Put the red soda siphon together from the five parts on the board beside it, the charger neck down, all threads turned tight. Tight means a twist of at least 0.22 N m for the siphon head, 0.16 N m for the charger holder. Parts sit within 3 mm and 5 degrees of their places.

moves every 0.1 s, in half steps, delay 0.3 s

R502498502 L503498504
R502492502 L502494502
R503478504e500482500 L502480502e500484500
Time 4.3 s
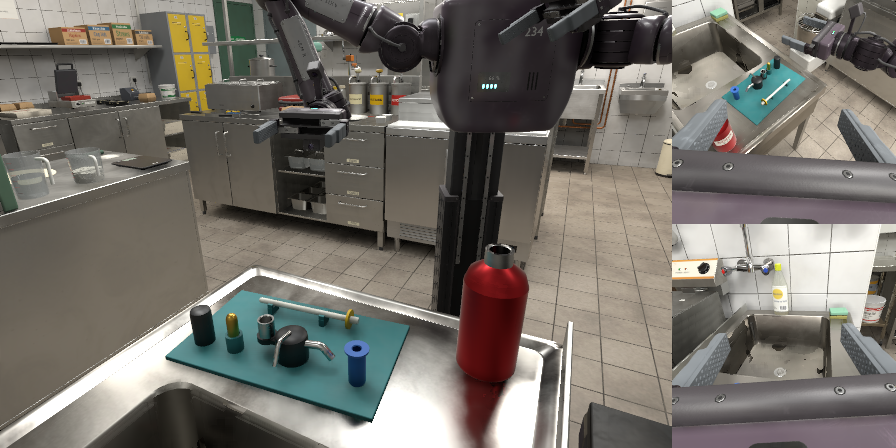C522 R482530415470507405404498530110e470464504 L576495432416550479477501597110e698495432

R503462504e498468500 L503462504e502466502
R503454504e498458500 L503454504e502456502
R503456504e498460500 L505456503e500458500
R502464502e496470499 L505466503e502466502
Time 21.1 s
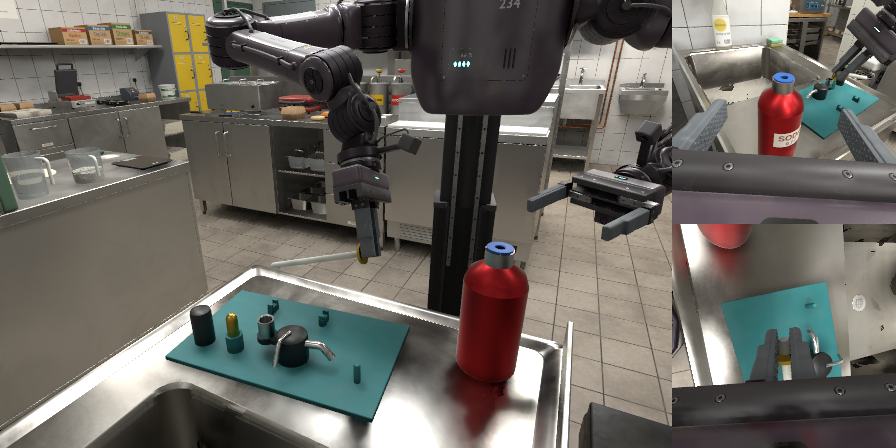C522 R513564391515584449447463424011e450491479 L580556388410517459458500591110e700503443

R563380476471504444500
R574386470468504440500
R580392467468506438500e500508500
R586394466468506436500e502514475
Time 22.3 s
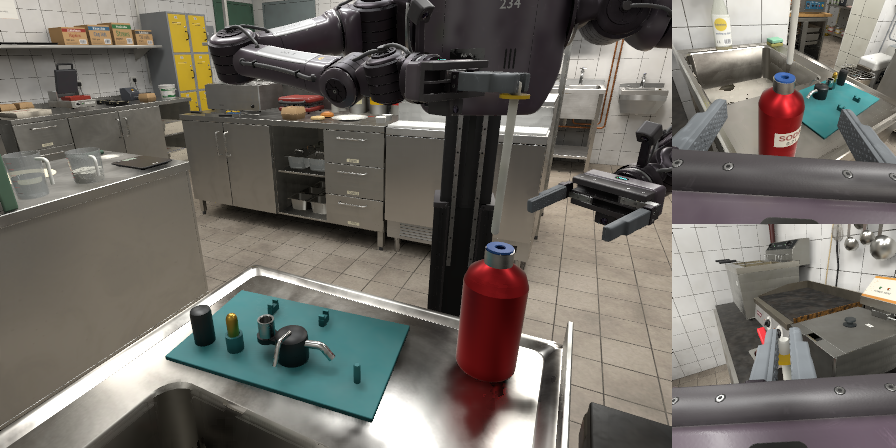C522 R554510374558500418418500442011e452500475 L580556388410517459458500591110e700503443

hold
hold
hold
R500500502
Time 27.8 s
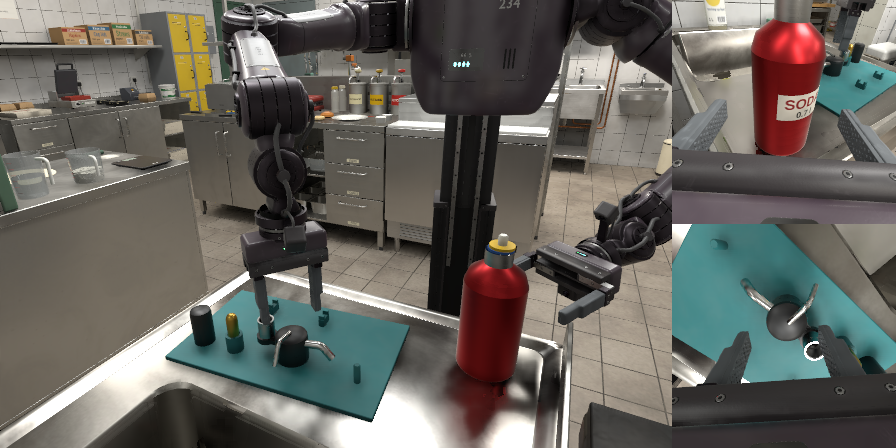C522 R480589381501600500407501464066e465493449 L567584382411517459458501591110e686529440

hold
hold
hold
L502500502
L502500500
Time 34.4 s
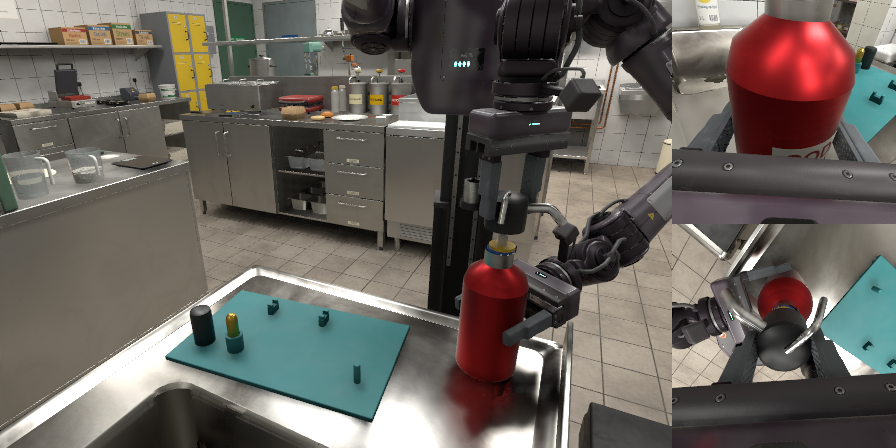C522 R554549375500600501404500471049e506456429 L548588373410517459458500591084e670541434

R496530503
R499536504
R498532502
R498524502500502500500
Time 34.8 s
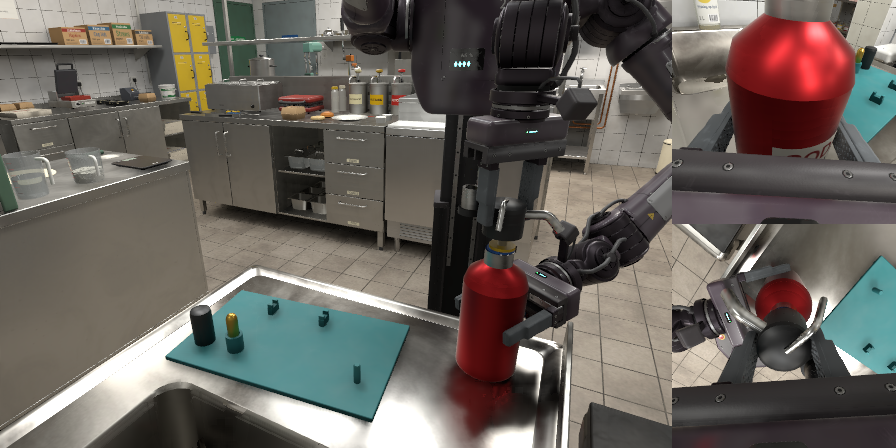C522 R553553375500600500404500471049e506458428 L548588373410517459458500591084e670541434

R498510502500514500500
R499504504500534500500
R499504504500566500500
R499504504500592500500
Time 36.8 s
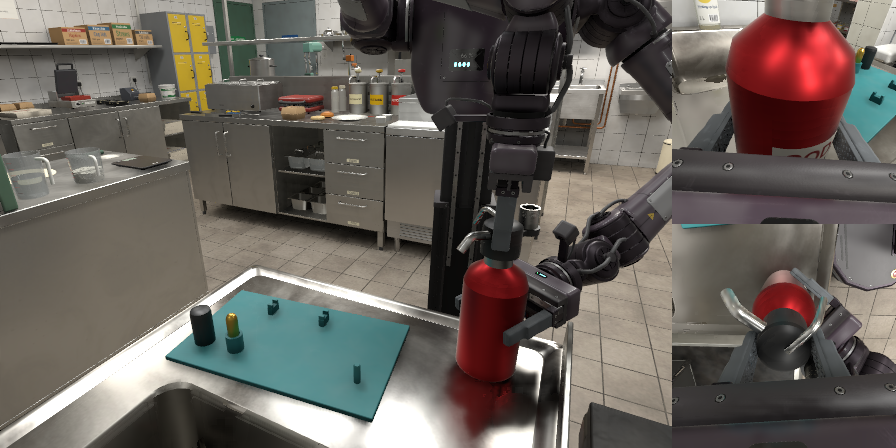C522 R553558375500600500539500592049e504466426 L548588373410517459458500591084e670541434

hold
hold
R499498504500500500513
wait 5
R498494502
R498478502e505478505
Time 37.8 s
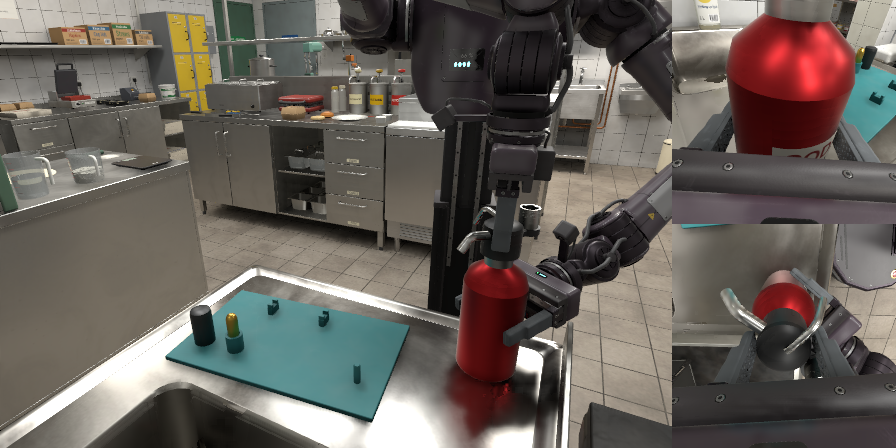C522 R553558376500600500539500592062e503466426 L548588373410517459458500591084e670541434

R498460502e507466509
R498450502e508464511
R496452503498502500460e506464513
R496460503498502500460e504474510
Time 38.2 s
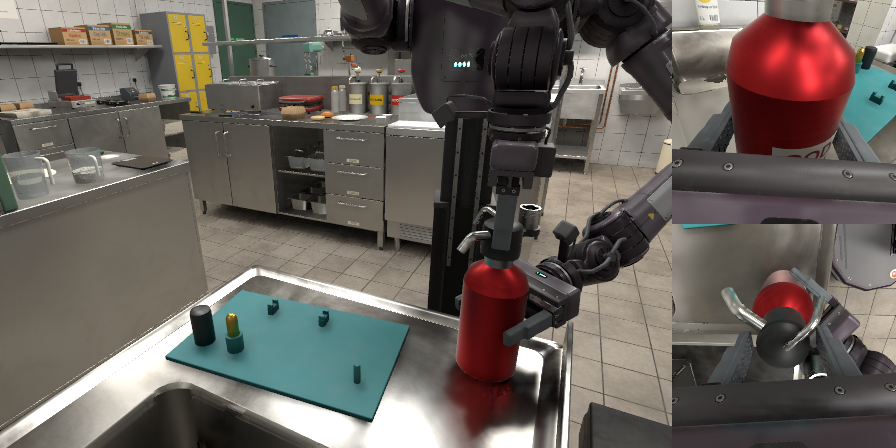C522 R553555376500600500539500592062e504462428 L548588373410517459458500591084e670541434

R499470506500500500460e501482508
R502482516e501486506
R504492526e497484509
R507498533500500500460e495484509
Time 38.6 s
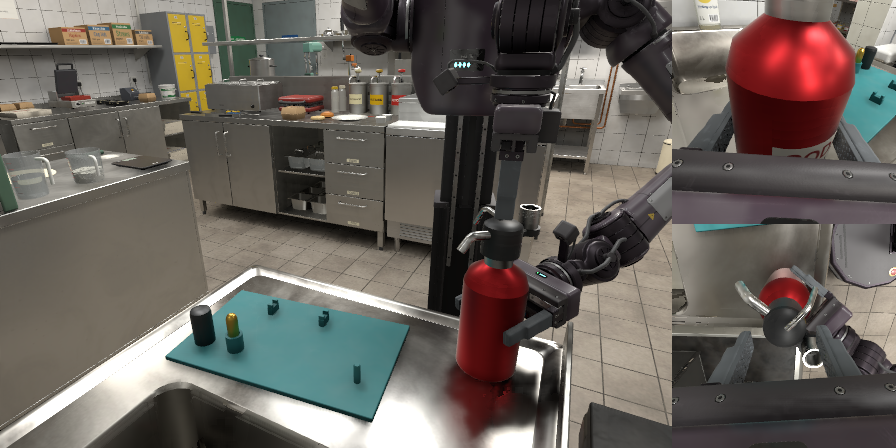C522 R553545376500600499540501592062e504455430 L548588373410517459458500591084e670541434

R508500537500500500460e491490507
R508502539
R507506533
R506512525
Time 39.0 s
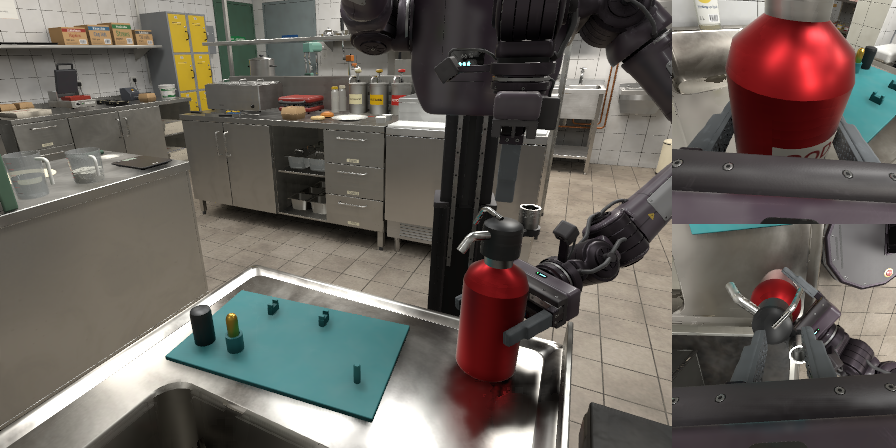C522 R554544381500600500539501592022e503452432 L548588373410517459458500591084e670541434

R505518517
R501526508
R499532504
R498528502
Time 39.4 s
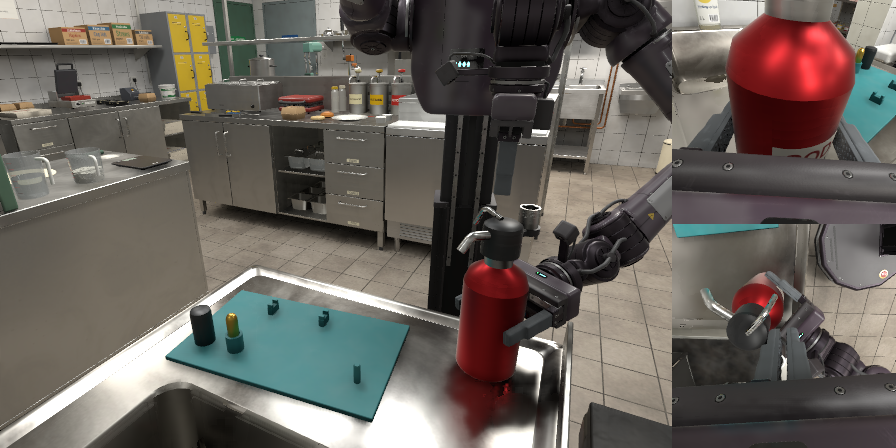C522 R556546387499600500539501592000e501453432 L548588373410517459458500591084e670541434

R500520502
R507510495
R518502487
R527500480
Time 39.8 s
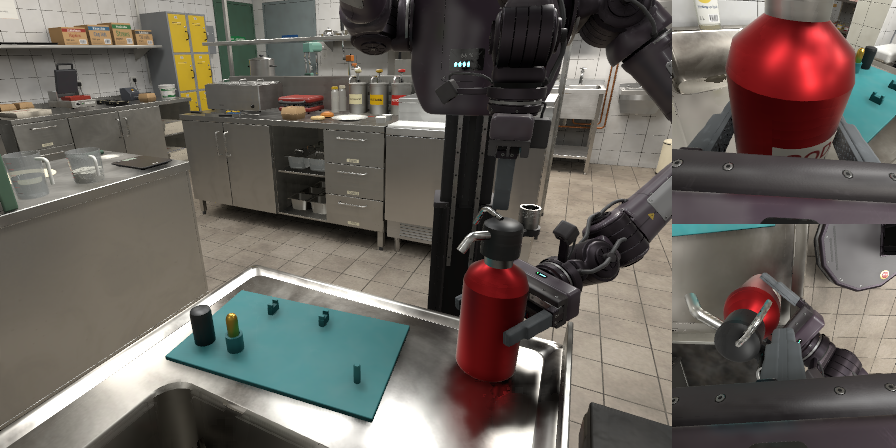C522 R557552387500600500539500592000e501456430 L548588373410517459458500591084e670541434

R530500471
R527498455
R515498443e553508490
R499498439e541516490
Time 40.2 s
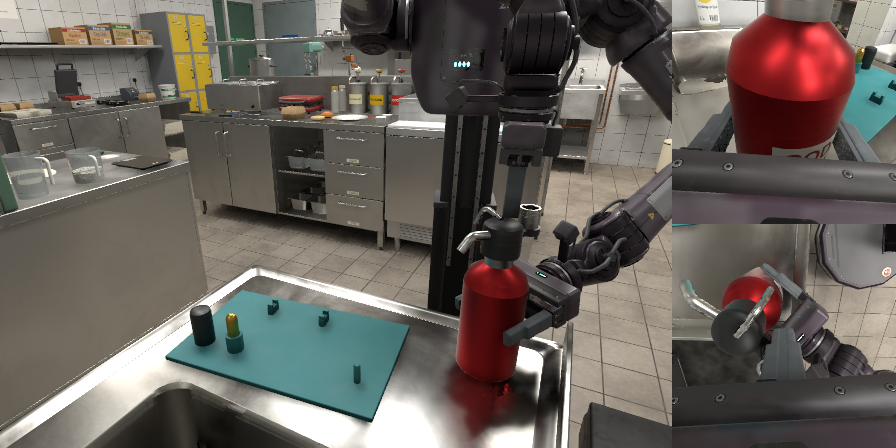C522 R561553383499600500540500592000e508458428 L548588373410517459458500591084e670541434

R479498443
R460500452
R446500464 L498500502
R436498482498500498500
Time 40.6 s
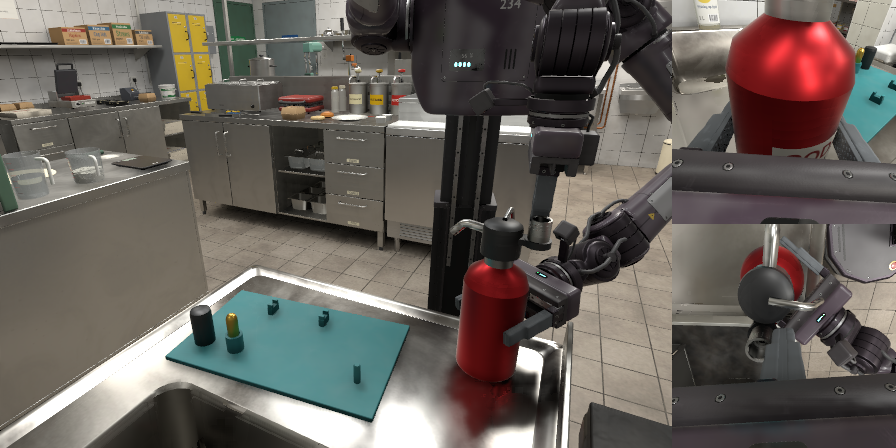C522 R563553371499600500539500592000e517461426 L548588373410517459458500591084e670541434

R434498504
R435500526
R446500543
R460500555e447484521
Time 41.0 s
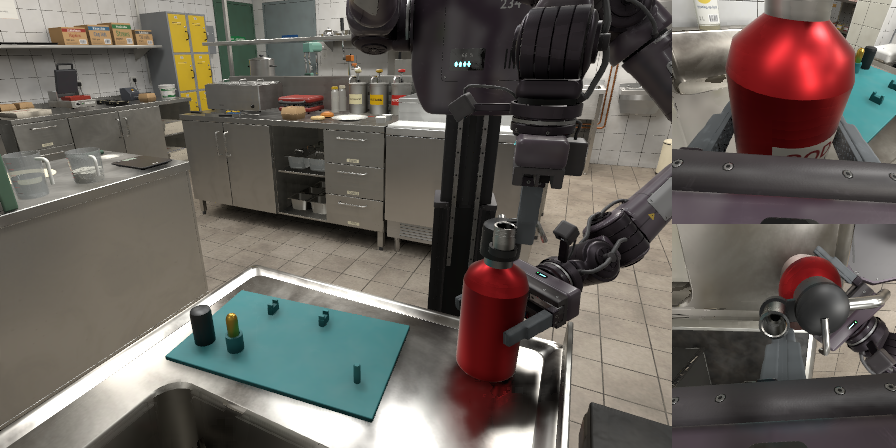C522 R551554364500600500539500592000e510461426 L548588373410517459459500591084e670541434

R478500564
R499500571
R522500565
R539500553
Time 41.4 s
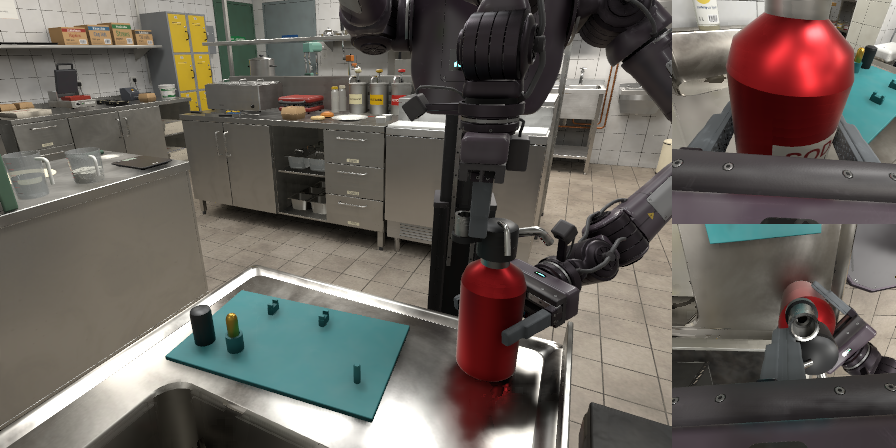C522 R542554373500600499540501592000e497458431 L548588373410517459459502591084e670541434

R551500539
R562500521
R565500500
R559500479e564504480
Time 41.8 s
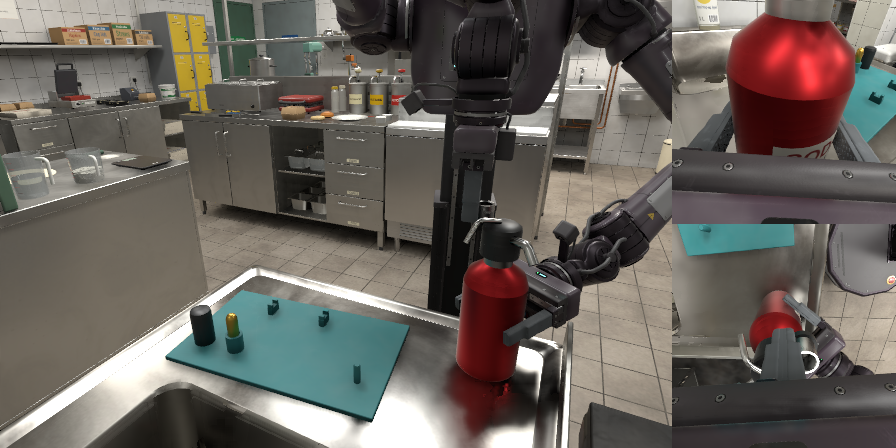C522 R547554386500600499540501592000e496458432 L548588373410517459458500591084e670541434

R549500462
R534498448
R519498440
R494500438
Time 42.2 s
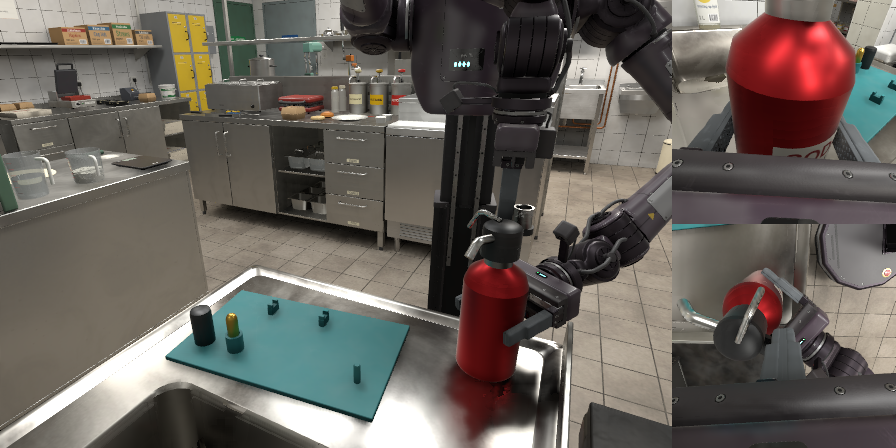C522 R560554383500600500540500592000e508459428 L548588373410517459458500591084e670541434

R473500444
R456498454
R444498468
R435498484
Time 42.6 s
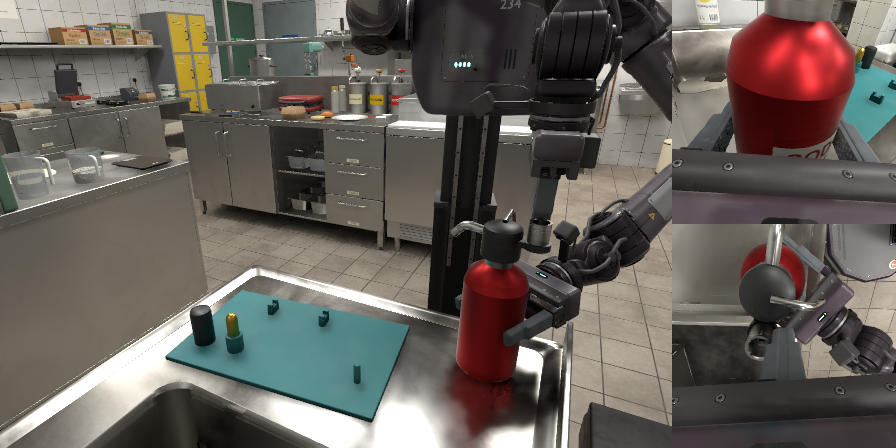C522 R563554370500600500539500592000e517462425 L548588373410517459458499591084e670541434

R432500507
R438500528e446484515
R448500545
R462498557
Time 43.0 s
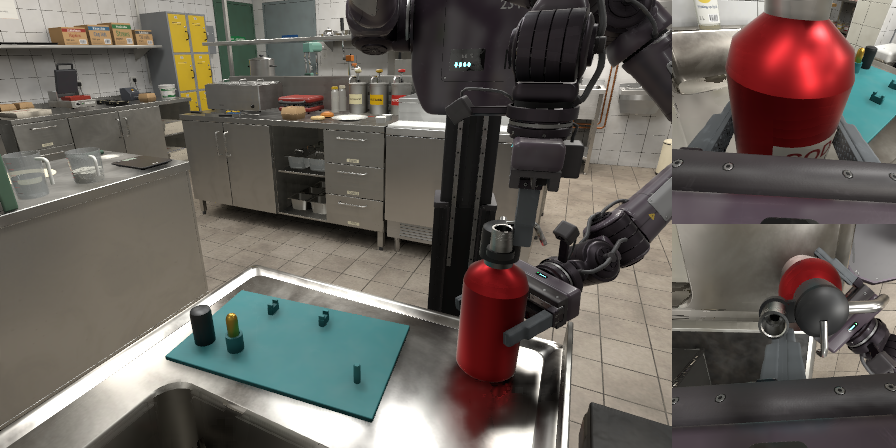C522 R551554364500600500539500592000e510462426 L548588373410517459458500591084e670541434

R480500566
R503500570
R526498563
R542500550
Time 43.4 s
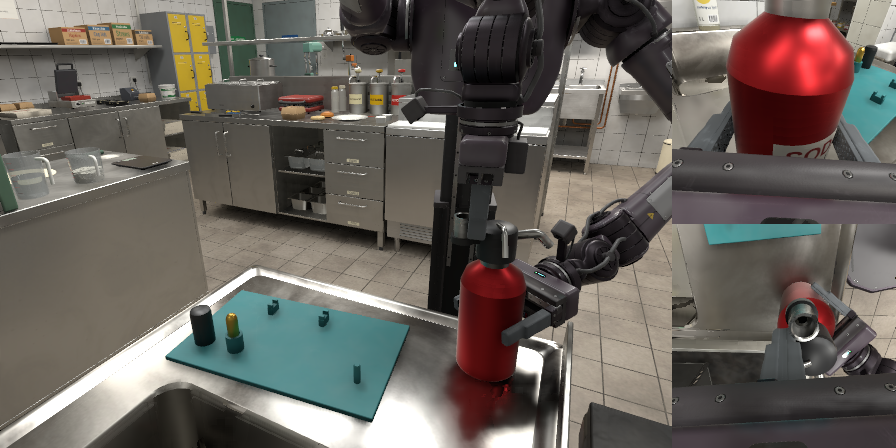C522 R541555374500600499540500592000e497458431 L548588373410517459459501591084e670541434

R554500534
R561500517e544502483
R562500496e556502481
R557500477
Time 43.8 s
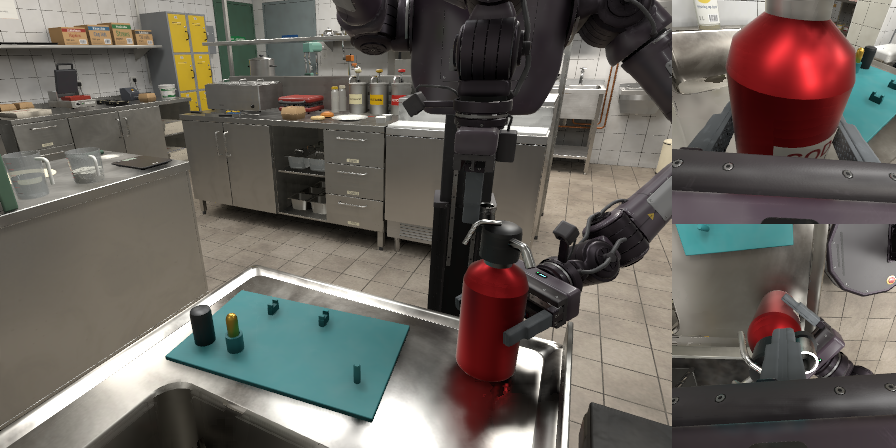C522 R548555386500600499540501592000e496458432 L548588373410517459458500591084e670541434

R546500460
R532500448
R515498441
R490498439
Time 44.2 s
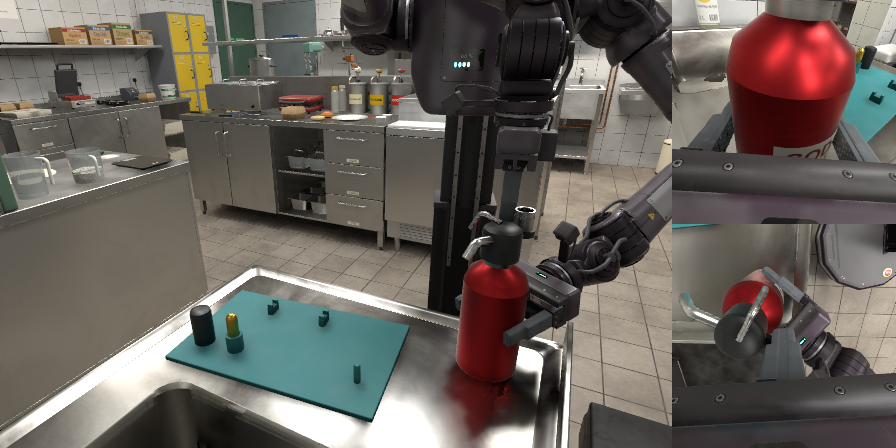C522 R561555383500600500540500592000e509459428 L549588373410517459458500591084e670541434

R473498445
R466498461
R467498473
R471498484
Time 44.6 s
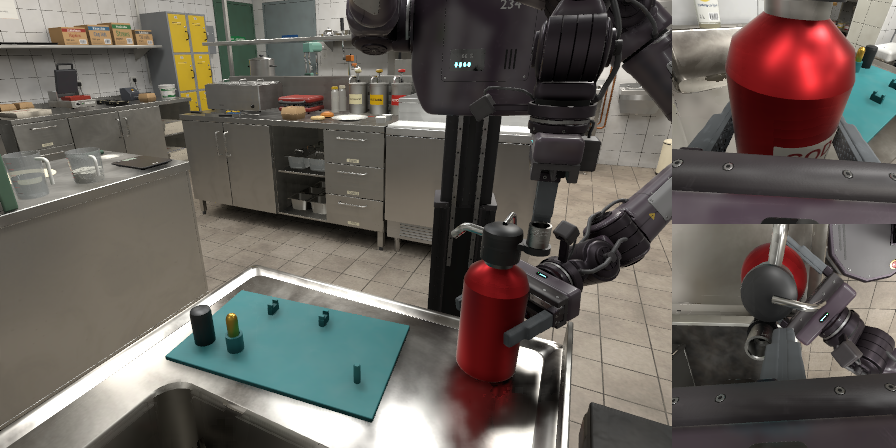C522 R562555370500600500539500592000e517462425 L549588373411517459458499591084e670541434

R479500495
hold
hold
hold
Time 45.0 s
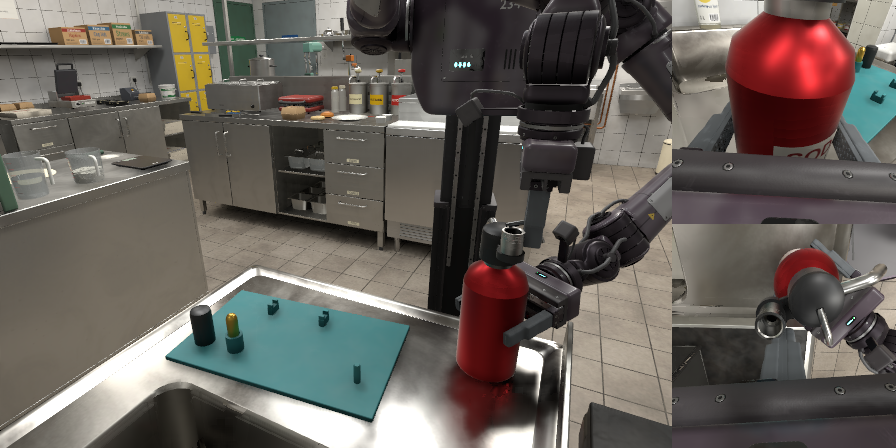C522 R556555364500600500539500592000e516463425 L548588373410517459458500591084e670541434

hold
hold
R495498505
hold
hold
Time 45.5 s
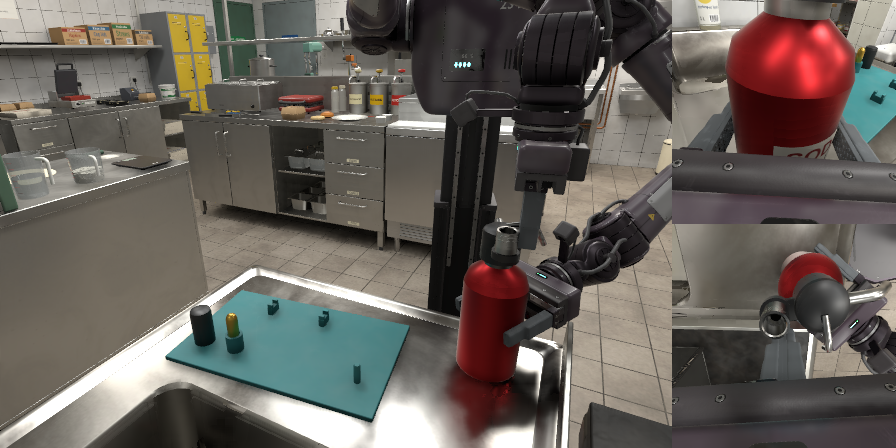C522 R556555364500600500539500592000e516463425 L548588373410517459458500591084e670541434

hold
R499486506
R501470506
R501460504e513478506
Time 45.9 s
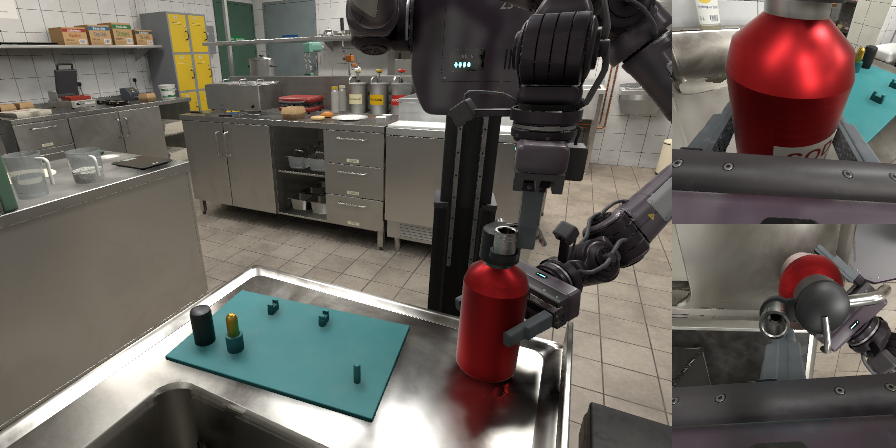C522 R555555364500600500539500592000e515463425 L548588373410517459458500591084e670541434

R503460504500498500540
R501472508500486500540
R497486509500470500540
R494494511500446500540
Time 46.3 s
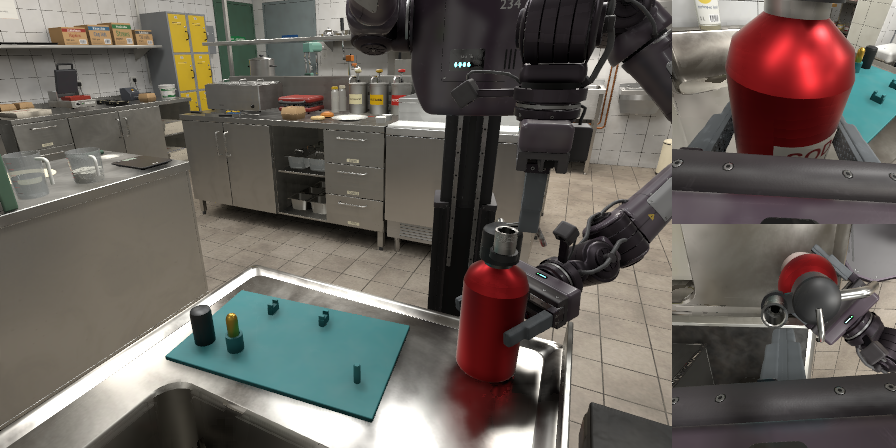C522 R556548364500600500539500592000e516458427 L548588373410517459458500591084e670541434

R494496515500422500540
R495496519500406500540
R493496519500400500500e508468515
R493498519500396500500e511466517
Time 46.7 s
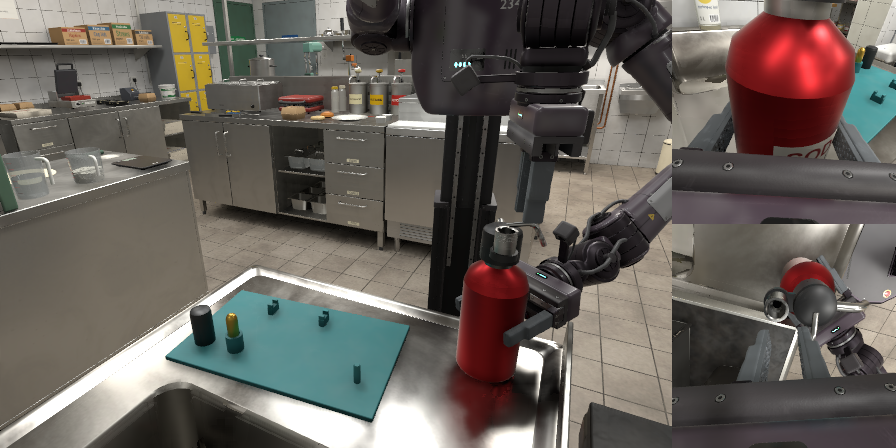C522 R556546366500600500500500600041e516454429 L548588373410517459458500591084e670541434

R493498521500396500500e504478512
R493498519500396500500e499486508
R493496517500394500500e497490507
R495496519500394500500e497490507
